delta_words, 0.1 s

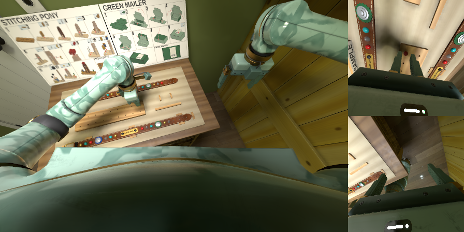R 242 369 298, 0 100 -1, 100 0 -1, 110. L -181 497 298, 0 100 0, 27 0 -96, 22. Base. Camera 1397, 0 92 40, 100 0 0

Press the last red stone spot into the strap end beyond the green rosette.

R right 0 L down 9 near 1 B500500500
